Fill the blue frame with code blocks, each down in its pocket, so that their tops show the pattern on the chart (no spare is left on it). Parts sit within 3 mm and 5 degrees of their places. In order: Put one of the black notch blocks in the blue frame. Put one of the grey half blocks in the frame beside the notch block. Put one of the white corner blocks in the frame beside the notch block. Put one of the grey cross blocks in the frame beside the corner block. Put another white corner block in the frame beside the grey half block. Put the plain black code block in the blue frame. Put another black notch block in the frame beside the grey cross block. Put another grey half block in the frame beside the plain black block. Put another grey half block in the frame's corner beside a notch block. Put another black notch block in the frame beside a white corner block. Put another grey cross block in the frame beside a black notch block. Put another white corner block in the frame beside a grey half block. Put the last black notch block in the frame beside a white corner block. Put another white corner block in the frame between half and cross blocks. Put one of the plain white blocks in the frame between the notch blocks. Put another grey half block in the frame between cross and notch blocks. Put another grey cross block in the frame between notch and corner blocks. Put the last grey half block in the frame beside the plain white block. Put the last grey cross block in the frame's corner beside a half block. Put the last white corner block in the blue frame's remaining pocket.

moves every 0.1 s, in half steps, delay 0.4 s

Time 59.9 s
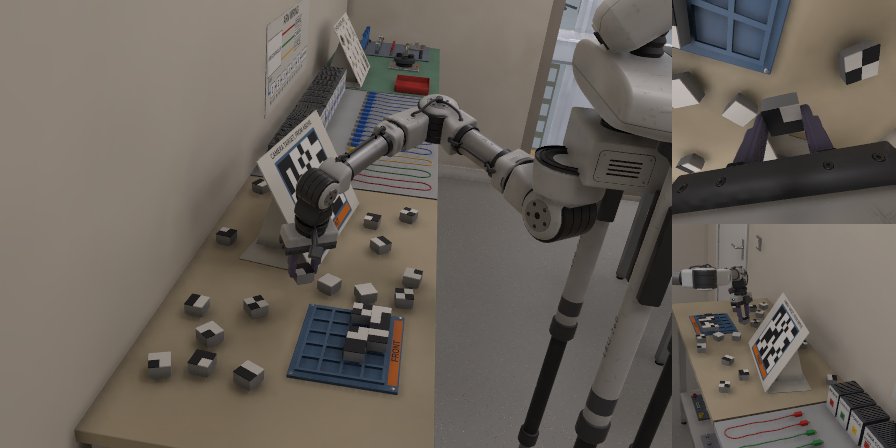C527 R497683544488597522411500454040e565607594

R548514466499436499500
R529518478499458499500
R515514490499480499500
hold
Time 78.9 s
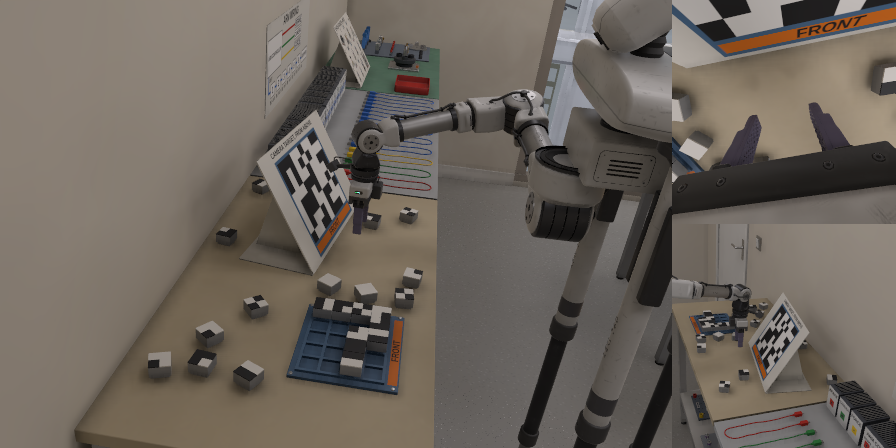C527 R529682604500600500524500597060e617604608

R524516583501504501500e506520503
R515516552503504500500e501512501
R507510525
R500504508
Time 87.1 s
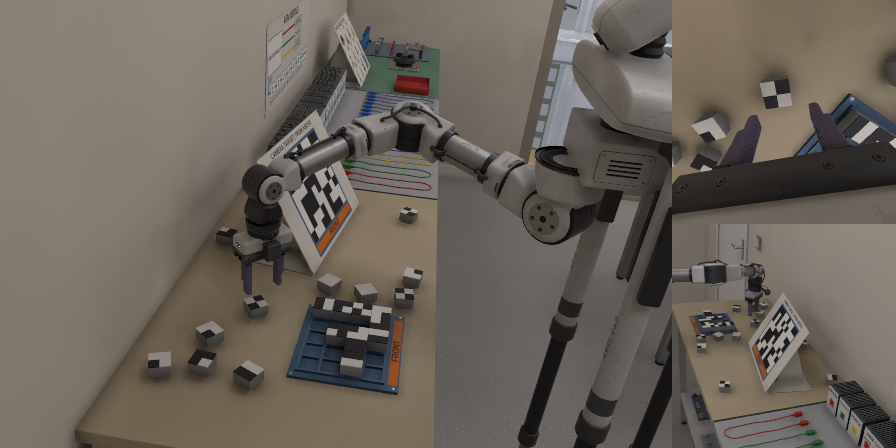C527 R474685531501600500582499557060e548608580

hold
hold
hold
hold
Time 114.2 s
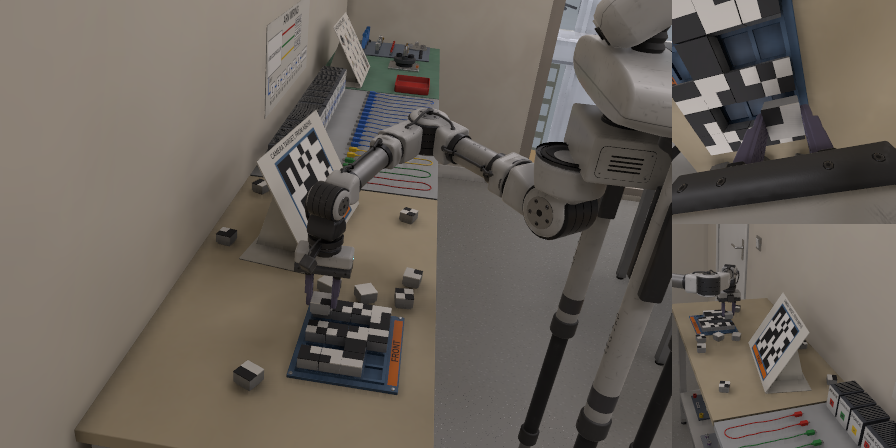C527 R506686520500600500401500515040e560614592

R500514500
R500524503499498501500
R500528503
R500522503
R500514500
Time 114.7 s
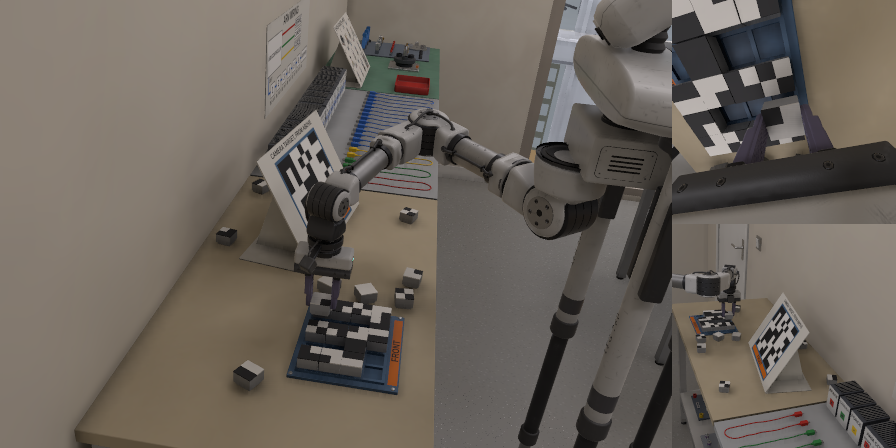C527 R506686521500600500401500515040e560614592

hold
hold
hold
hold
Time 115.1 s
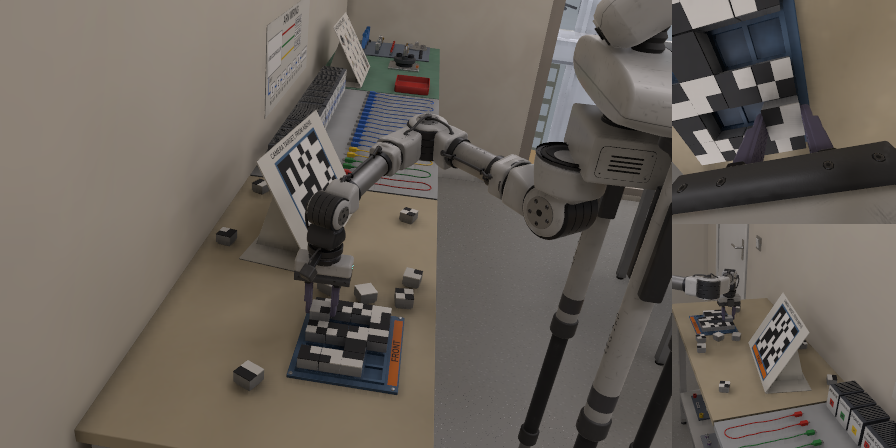C527 R506691521500600499401500514040e561617593

hold
R500496500
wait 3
R500510500
R500520500
R500522500
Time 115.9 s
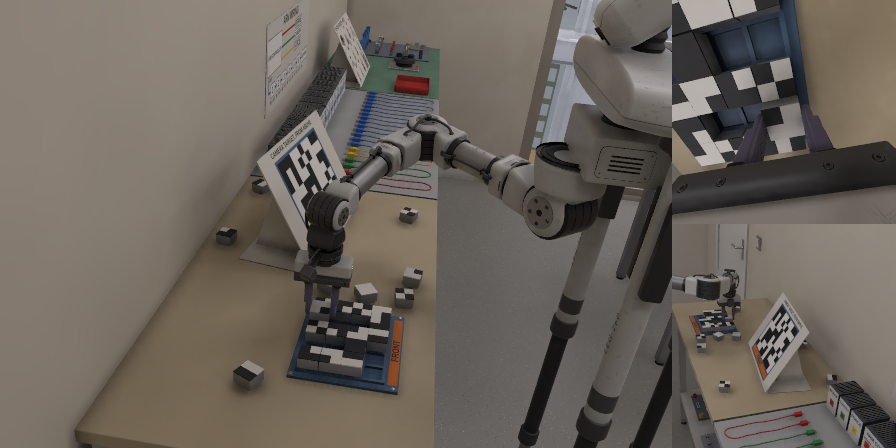C527 R506691521500600499401500514040e561617593

R500518500
R500512500
R500510500500500500515
hold
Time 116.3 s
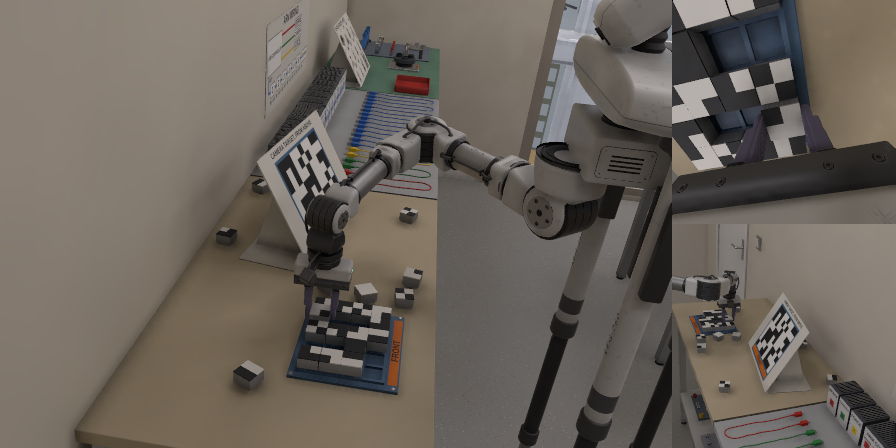C527 R506694521500600499401500514040e561619593

hold
hold
hold
hold
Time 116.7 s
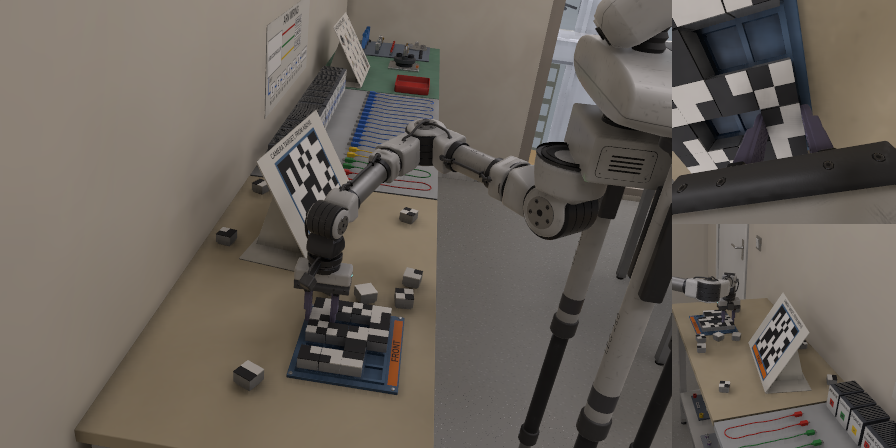C527 R506696521500600500401500514040e560620592

hold
hold
R500468500500502500505
R506442505500508500500
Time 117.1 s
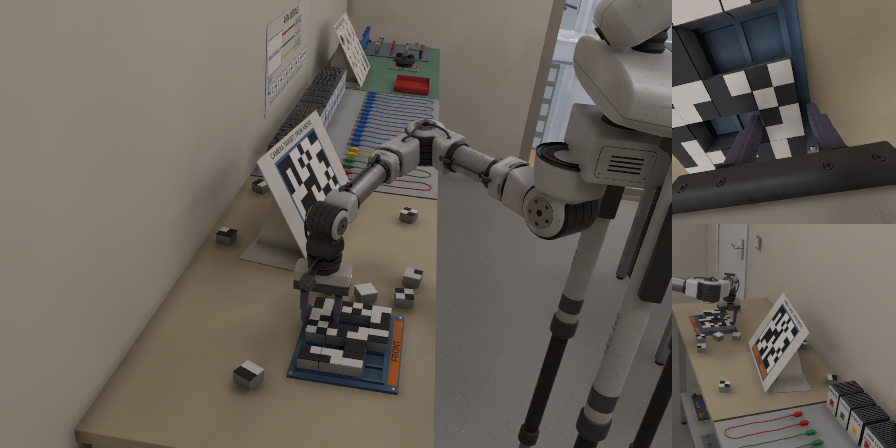C527 R506696521500600499401500514055e560621592

R530432536501536501500
R558442567501568499500e580460550
R575462589501588499500e607466559
R580482593501594499500e618476555
R578502589500592500500e620490547
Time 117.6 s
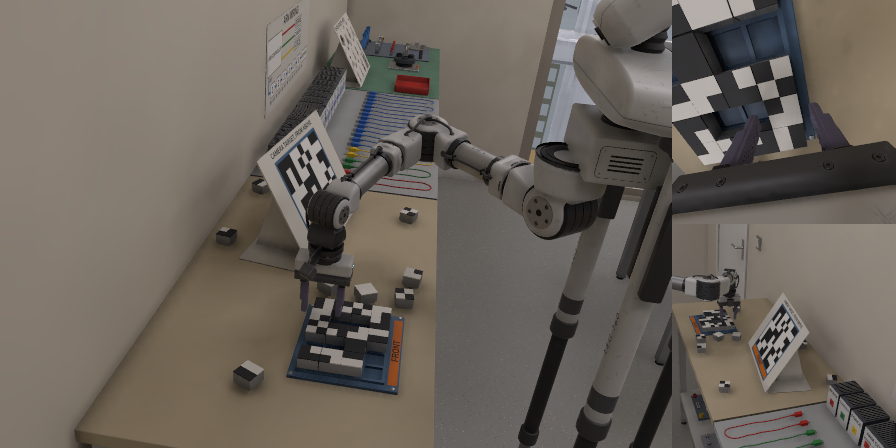C527 R507689522499600499402499518060e561618593

R569512581500584500500e612496536
R552522559500562497500
R531524537500538497500
R515518516501518499500
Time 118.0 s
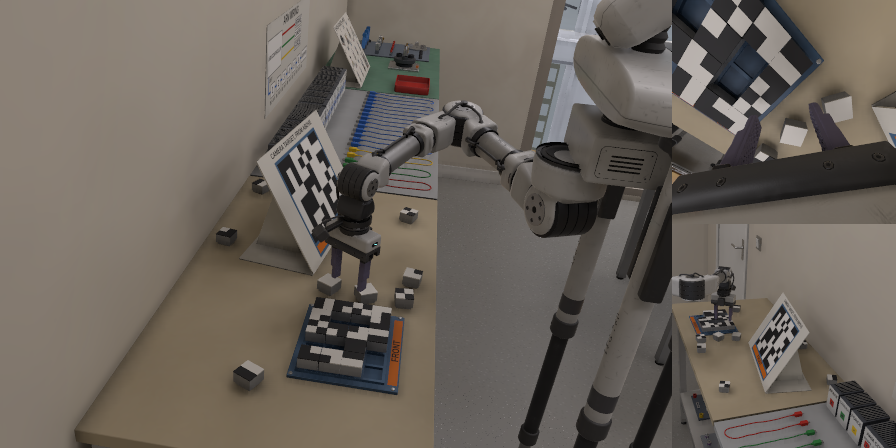C527 R522682539499600500430499572060e581612603

hold
R501500501500500500500
hold
hold
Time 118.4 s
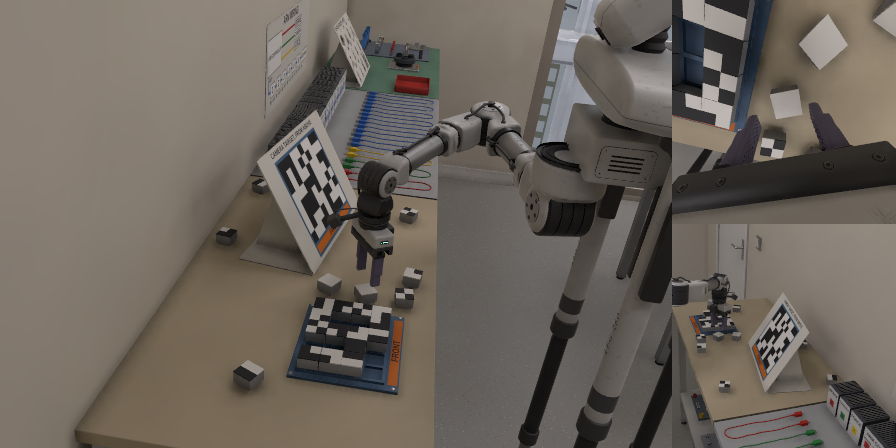C527 R531686550500600500463500593060e599612609

hold
hold
R500502500
R500504500
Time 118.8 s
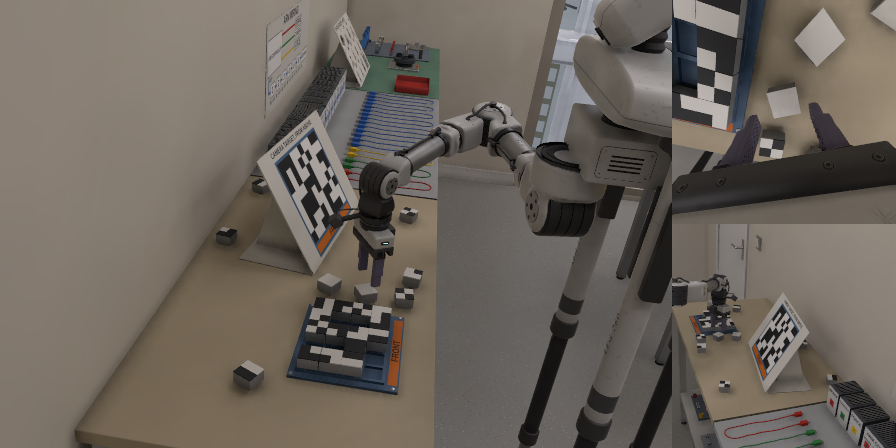C527 R532686551500600500464500593060e600612609

R500504500
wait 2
R497524500
R494542500
R496542499
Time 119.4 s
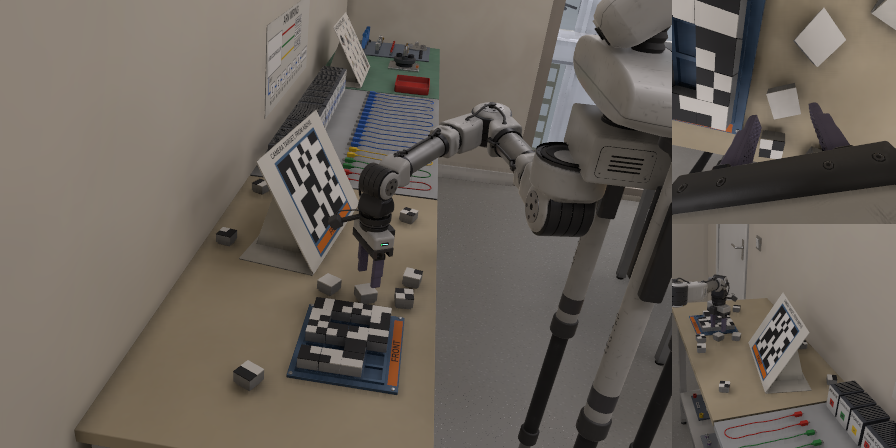C527 R532687551500600500464500593060e600613609

R499528499
R500516500
R500510500
hold
R500502500500502500500
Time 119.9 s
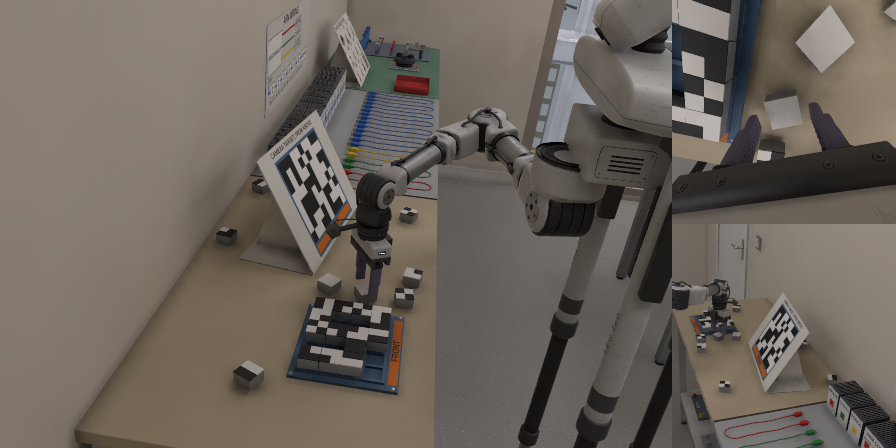C527 R531693550500600500464500593060e598617609

R500500500500502500460
R500500500500500500460
R500500500500500500460
hold
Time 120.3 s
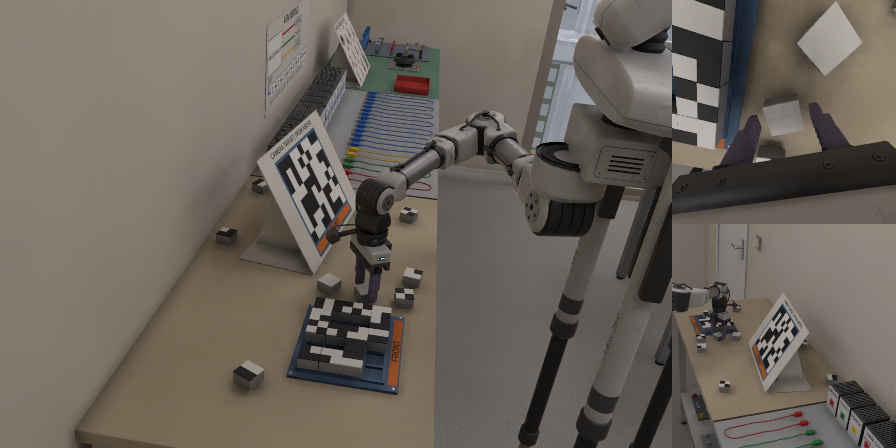C527 R531696550500600500464500593060e598618609

R500500500500500500460
R500500500500500500490
R500500500500500500490
R500500500500500500490
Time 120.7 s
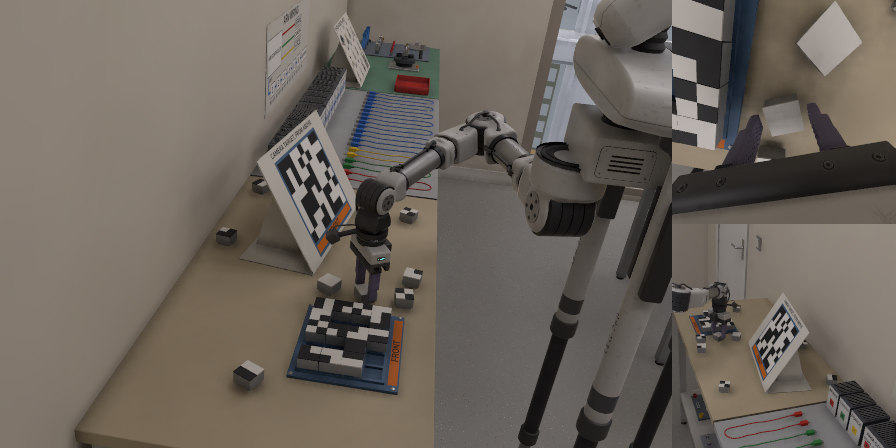C527 R531696550500600500464500593049e598618609

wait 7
R500496500
hold
R501496501
hold
hold
R499474499
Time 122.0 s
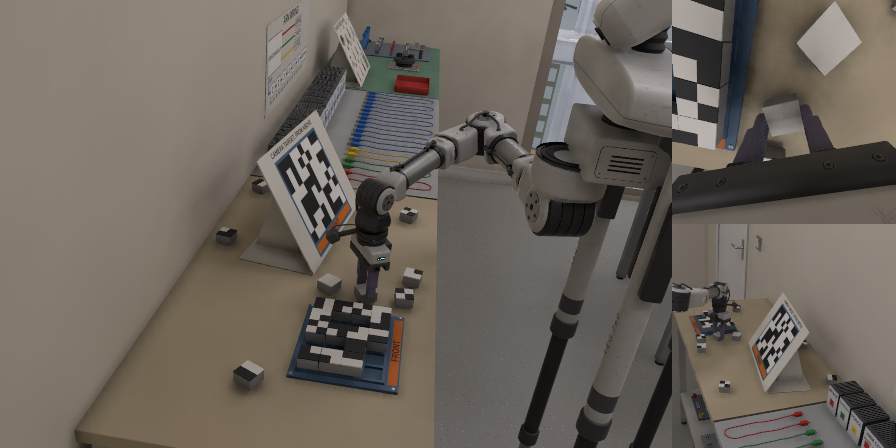C527 R531695550500600500464500593040e598618609

R497452492500502500500
R485436467500516500500
R471438435500530500500
R457452411501542499500e401470468
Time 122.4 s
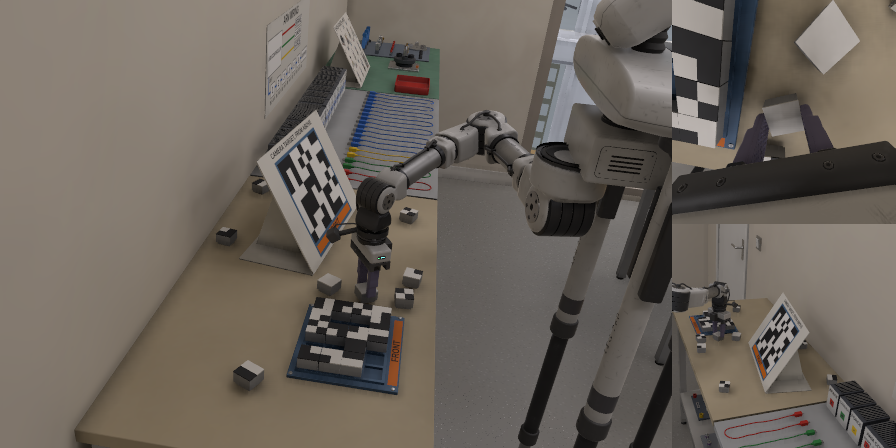C527 R531695551500600500464500593040e598618609

R456470401500546500500
R454486403501546501500
R460498411501542501500
R469512436500530500500
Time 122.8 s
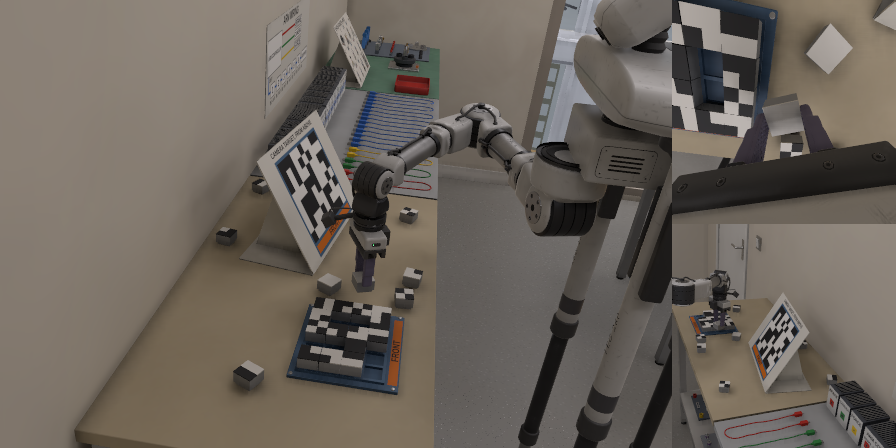C527 R527682542500600500478500597040e592613607

R482518461499518501500
R491514483499510501500
hold
hold
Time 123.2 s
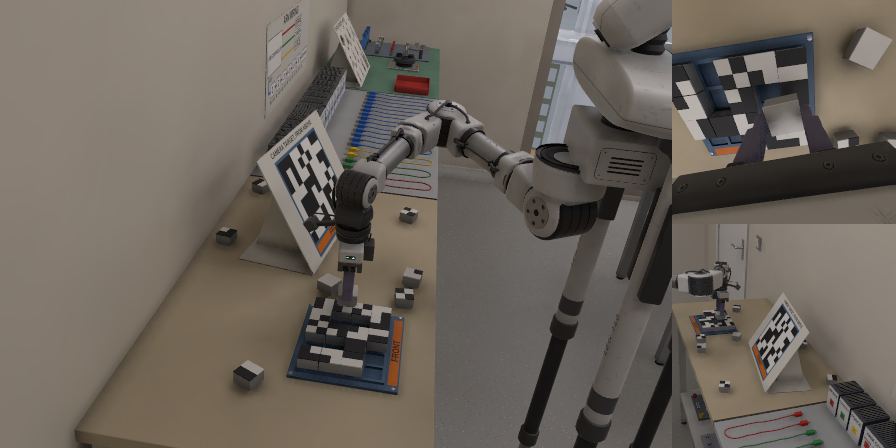C527 R518680523501600501509499600040e570610598

hold
hold
hold
R500502500
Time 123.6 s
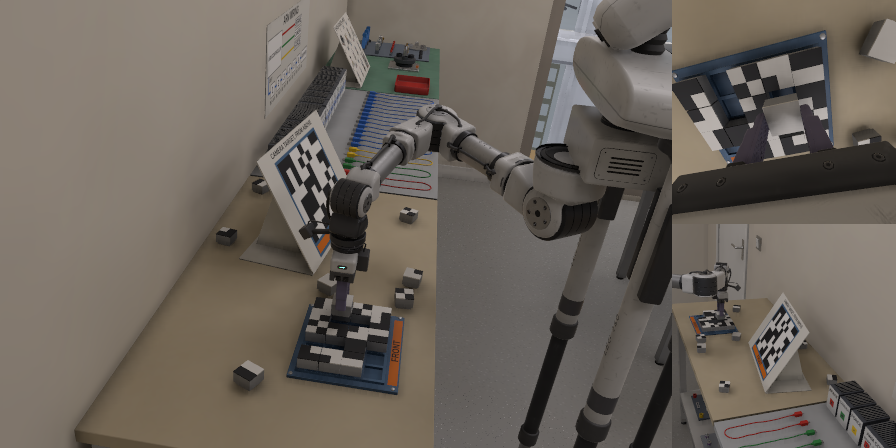C527 R517683519500600500515500599040e565612595

R500504500
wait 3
R500512500499500501500
R500524500
R500528500
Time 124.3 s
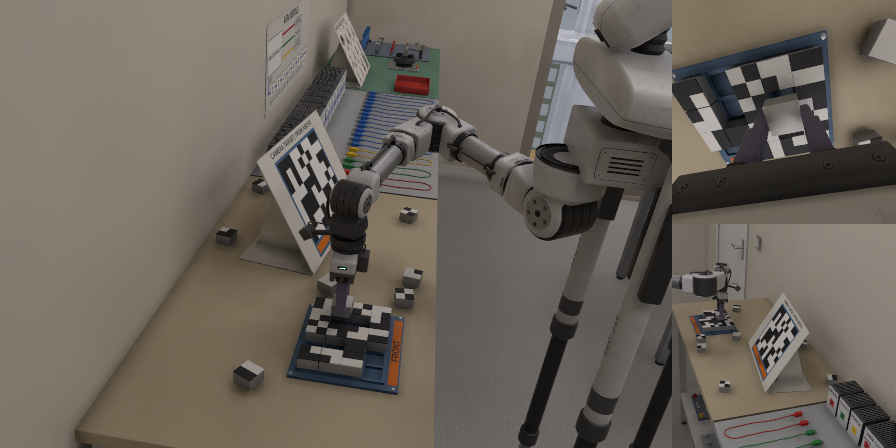C527 R517683519500600500515500599040e565613595

R500524500e496506499
R500514500
hold
hold
hold
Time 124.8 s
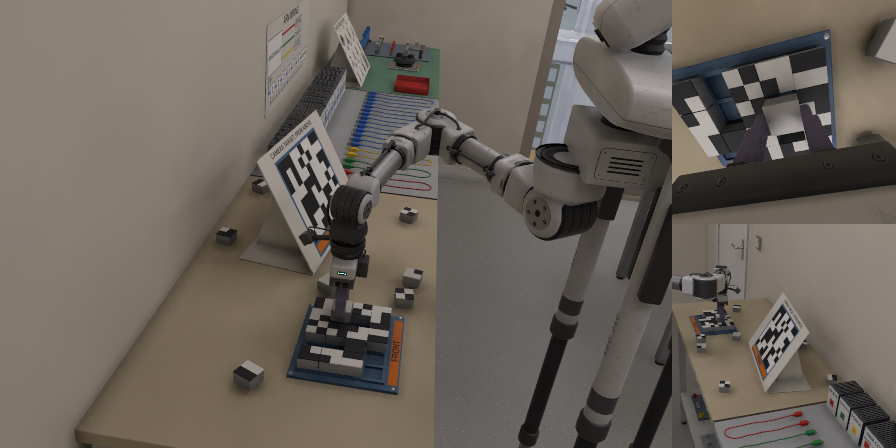C527 R517687519500600499515501599040e565615595

R497512500
R496520499
R497518500
R500510500500500500515
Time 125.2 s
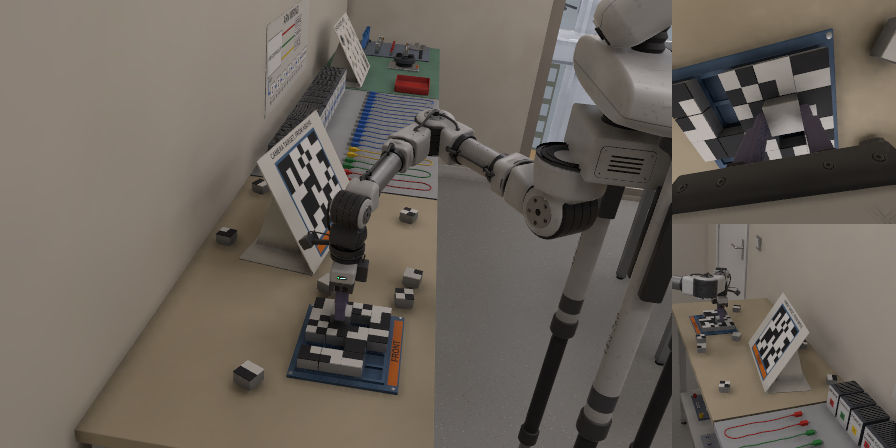C527 R517689519499600499515501599040e565615595

R500506500
hold
hold
hold
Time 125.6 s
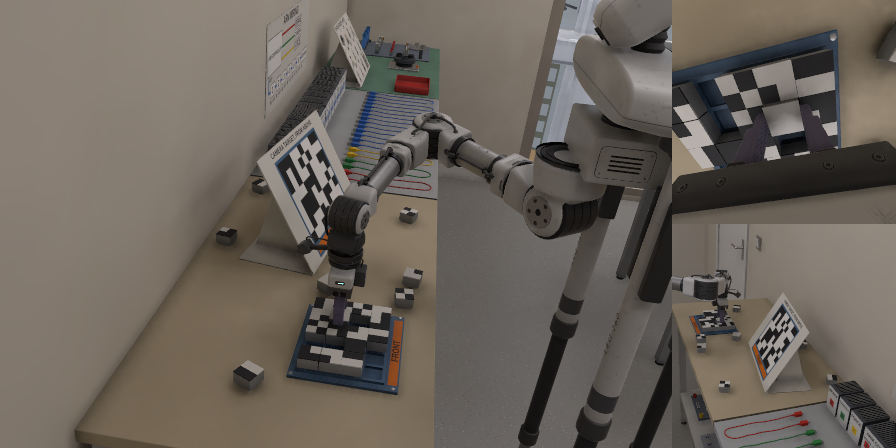C527 R516692519500600500515501599040e564617595

hold
hold
hold
R491478492500494500506
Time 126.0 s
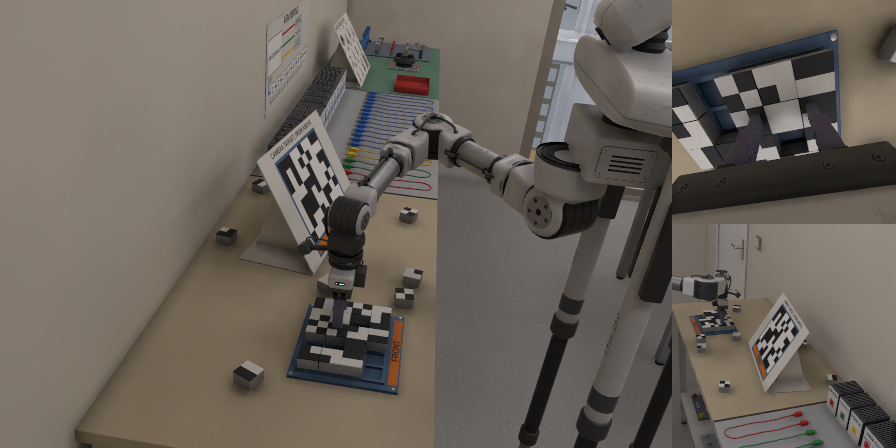C527 R516692519499600500514501599054e564617595

R479460478500484500500
R452454449500462500500
R425464425500442500500e420488431
R409476410500430500500e408494411
R408486406500428500500e413500405
R409494404500426500500e420508401
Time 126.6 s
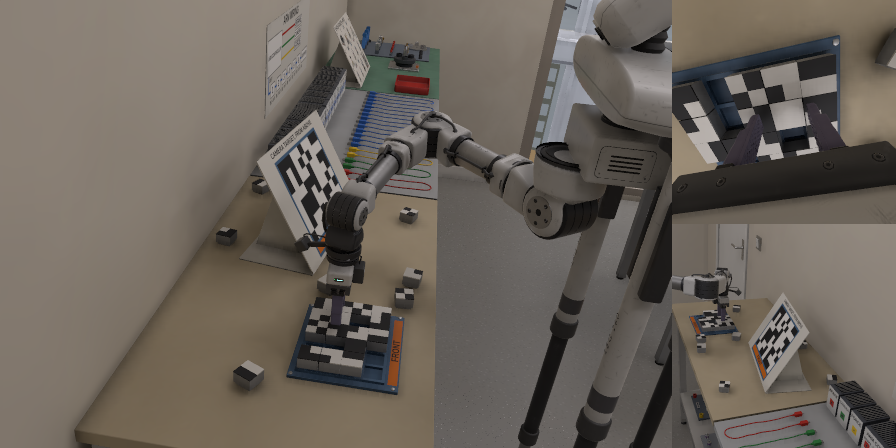C527 R514688518499600499510501600055e562616594

R409500407499428501500e428510395
R413510411499432501500
R421516421499438501500
R441520443500454503500
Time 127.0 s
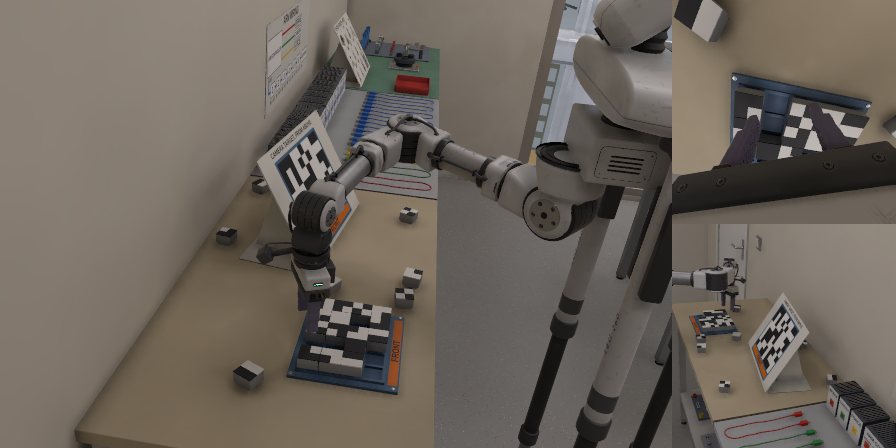C527 R497683501500600500465500594060e545614578

R462522465500470503500
R482516484
hold
R499502501500500500500
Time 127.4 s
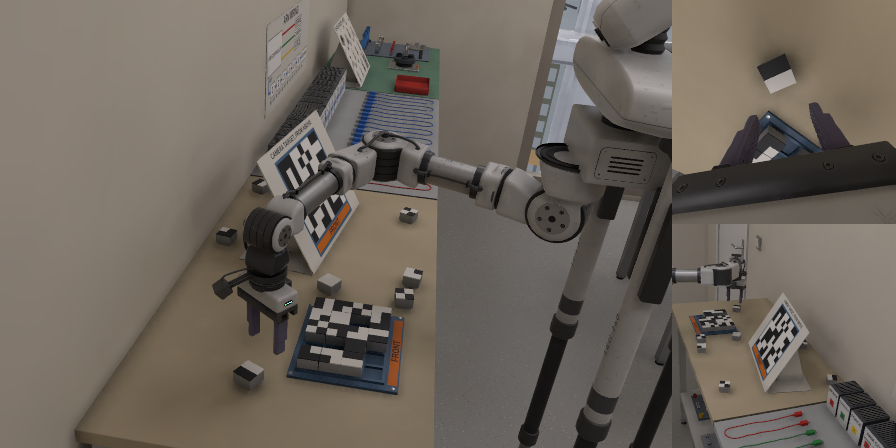C527 R480684483501600500426501567060e532618557

hold
hold
R499518499e500502500
R499538499
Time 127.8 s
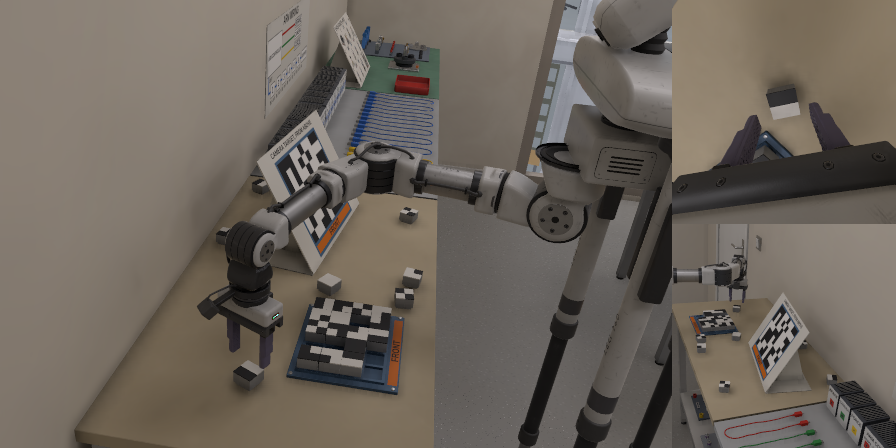C527 R475688478500600500417500556060e529620550

R499550499
R500546500500500500460
R500530500499500501460
R500514500499500501460
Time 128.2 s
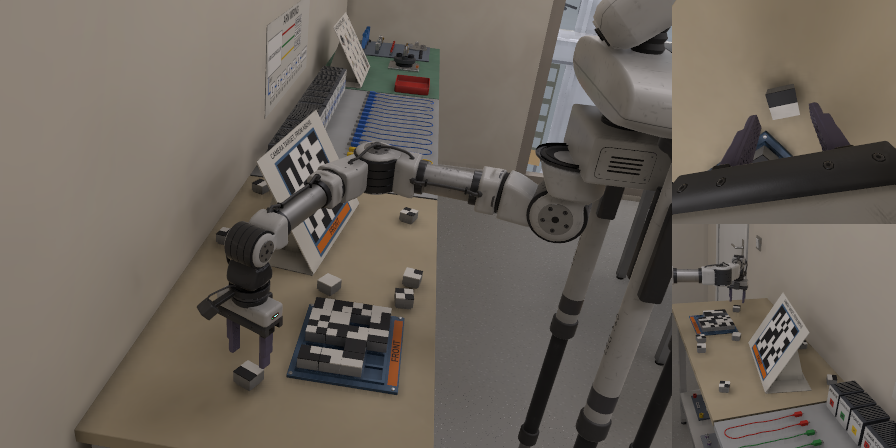C527 R475689478500600500417500556060e529621550

R500504500
hold
R500500500500500500460
R500500500500500500490
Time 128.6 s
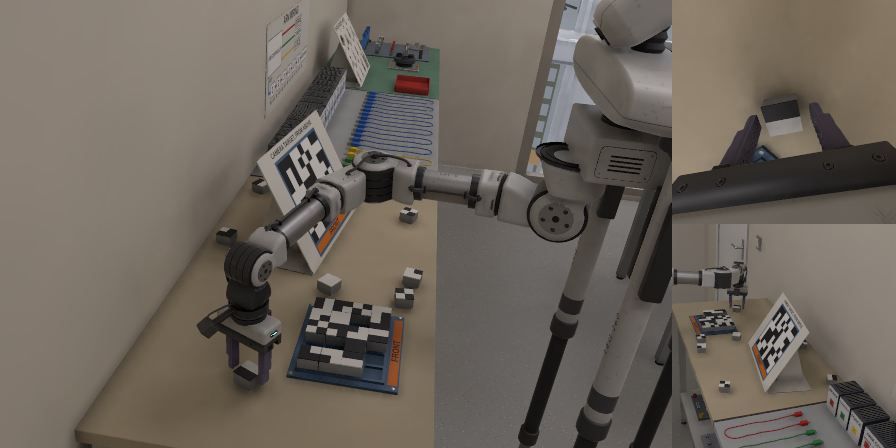C527 R475697478500600500417500556060e529625550

R500500500500500500490
R500500500500500500490
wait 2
R500478500
R507456504500498500500e502472507
R532438524500486500500e513456536
R560434547500474500500e528458570
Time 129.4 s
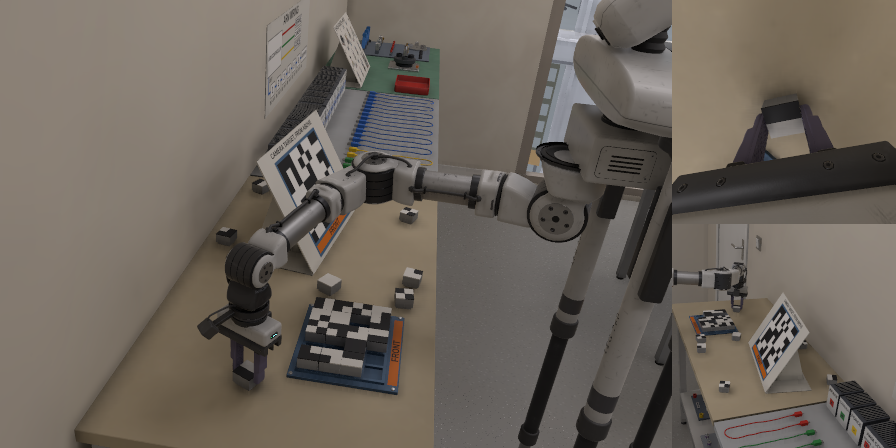C527 R475698478500600500417500556040e529625550

R580448567501464499500e541466588
R589464572501460499500
R589488572501458499500
R582500565500462497500
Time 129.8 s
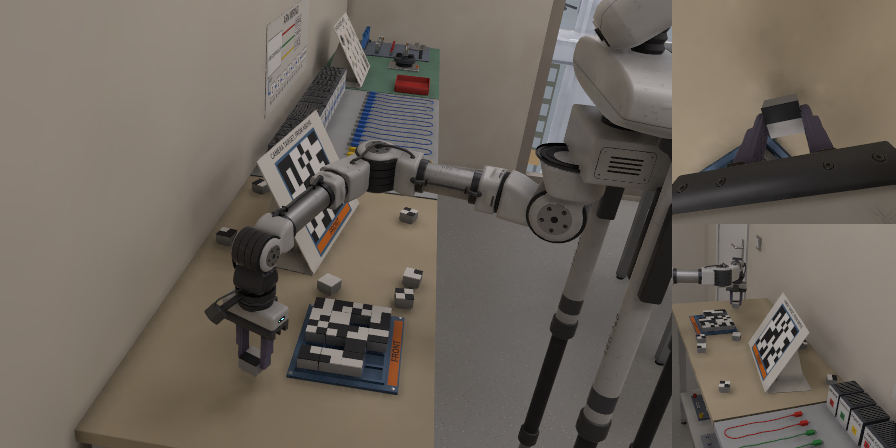C527 R479689481499600500414500551040e530621553

R561512549500472497500
R538518530500482497500
R517516514e510500515
hold
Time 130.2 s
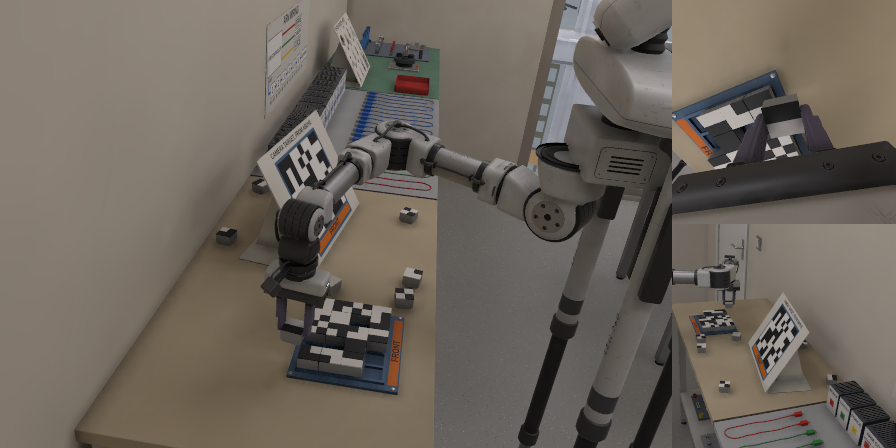C527 R496683495499600500403499526040e540616571

hold
hold
R501514501
R503526503501500501500
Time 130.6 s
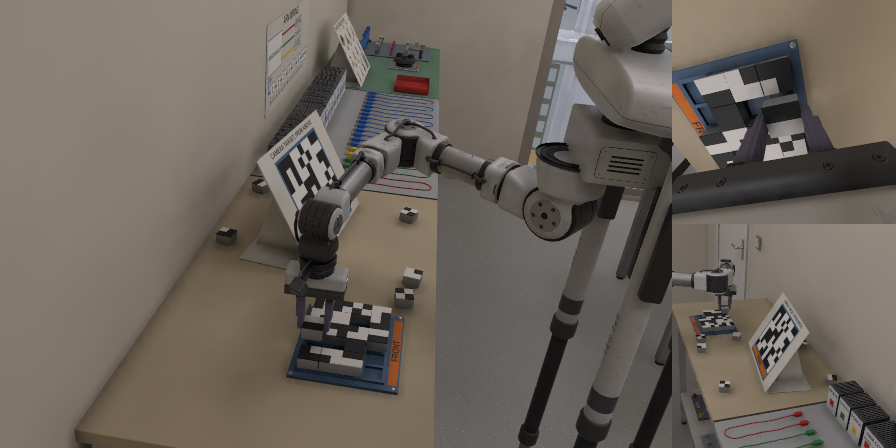C527 R503685500500600500401500515040e547617579

R501528501
R499522501
R500514500
R500506500
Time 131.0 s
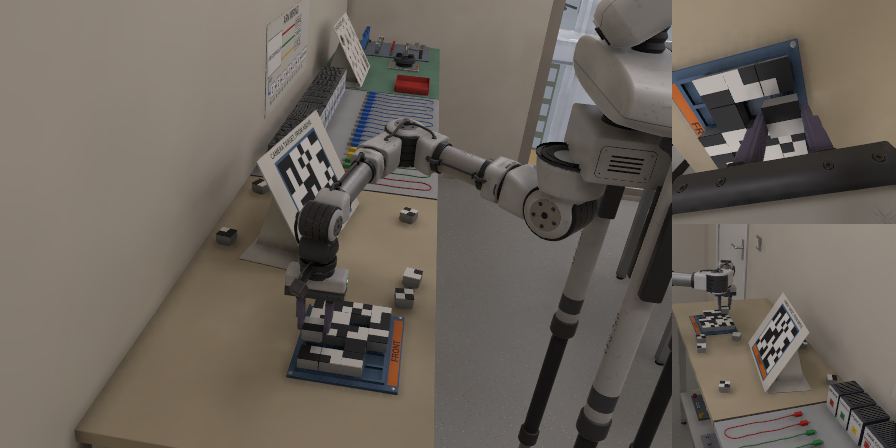C527 R503687501500600500401500515040e547617579

R500500500
hold
hold
hold
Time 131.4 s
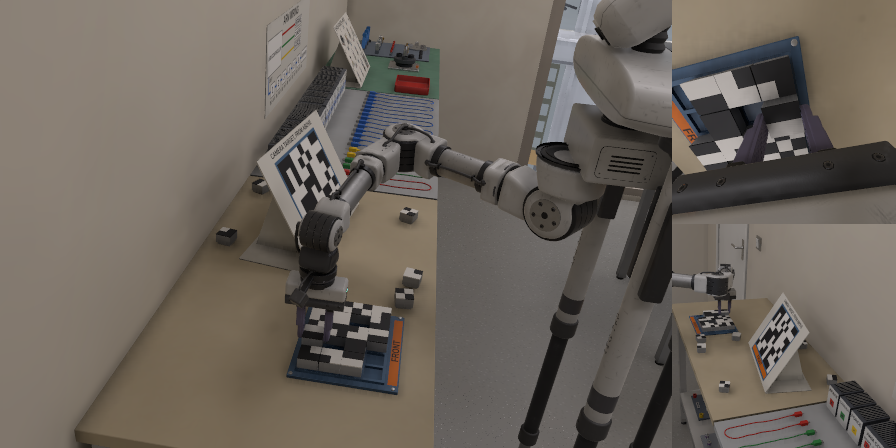C527 R503691501500600501401500515040e546619579

R500498500
R500496500
R500496500
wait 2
R500510500
R500520500
R500522500
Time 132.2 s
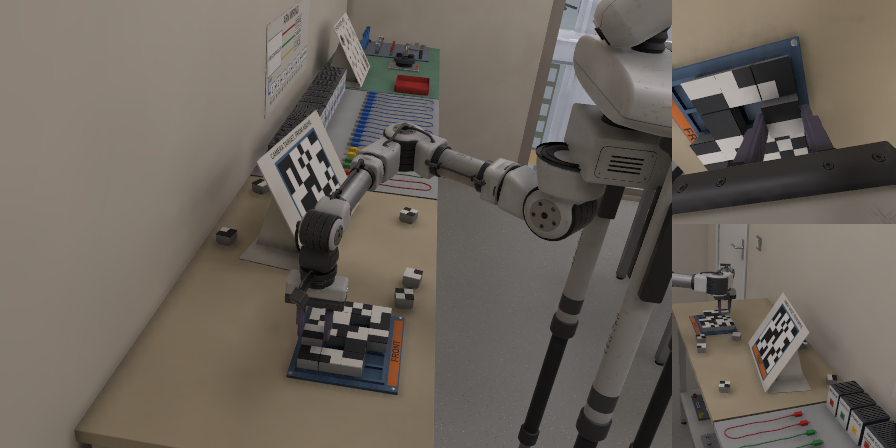C527 R503691501500600501401500515040e546619580

R500518500
R500512500
R500508500500500500515
hold
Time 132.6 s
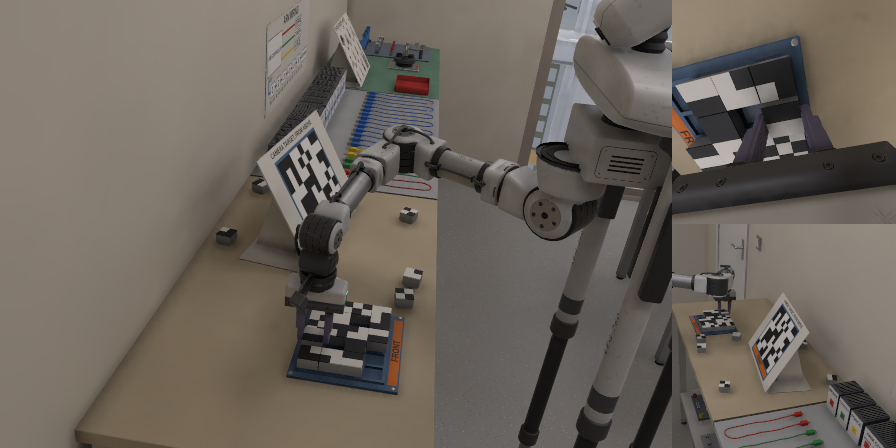C527 R503693501500600501401500515040e546620579

R499502501
hold
hold
hold
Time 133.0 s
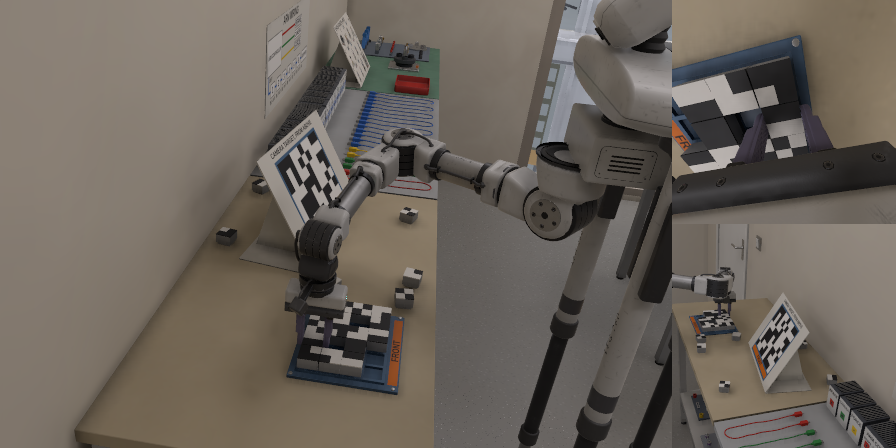C527 R503695501500600500401500515040e546622579

R503472503500500500505
R508450515
R523446557500504500500
R543462600500508500500e582472579
R551474627500510500500e608472590
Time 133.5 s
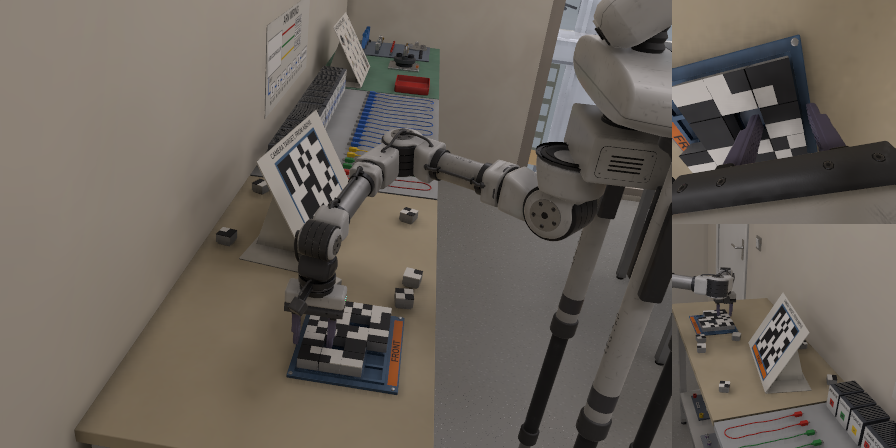C527 R503696501500600500401500515055e546622579

R555482631499508499500e620480585
R555488631500508497500e626490576
R555490631501510499500e631490565
R555494631501510499500e633492553
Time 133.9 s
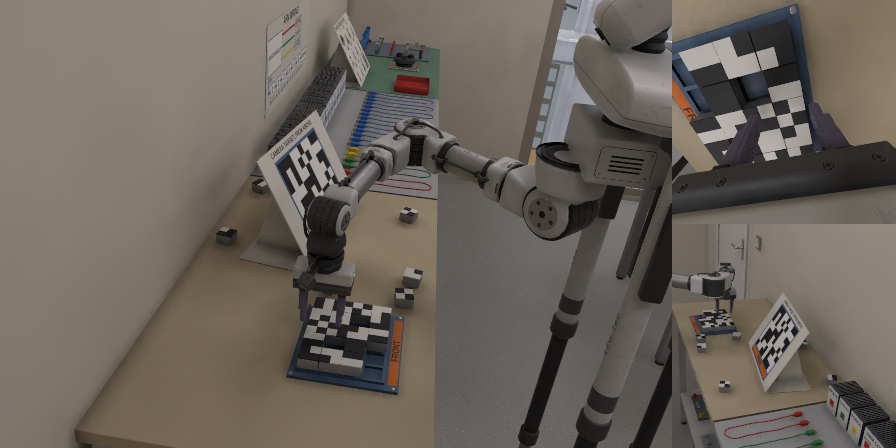C527 R508686511500600500402499518060e555617588

R554494633500510500500e637492541
R554496633499508499500e634494529
R555496631500508500500e629496517
R554498630501510499500e619494507
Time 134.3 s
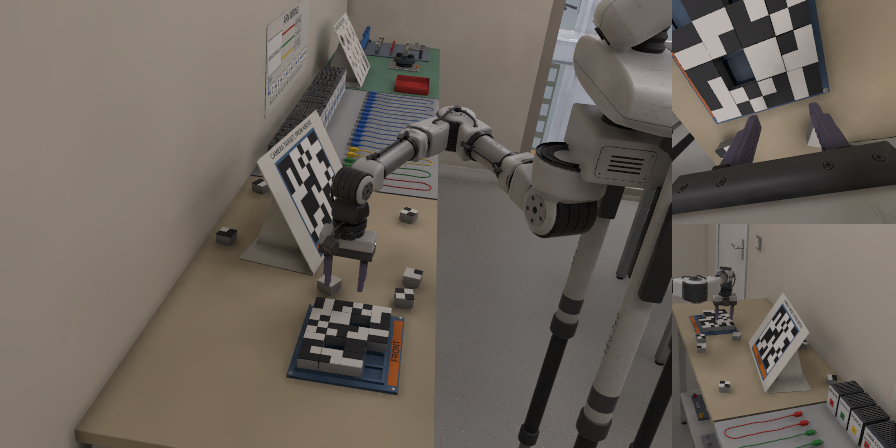C527 R519683538500600500403500524060e581614604

R553498631501510499500e612496500
R553500631500510500500e600498492
R553500631500510500500e592502490
R554500633500508500500e577502487
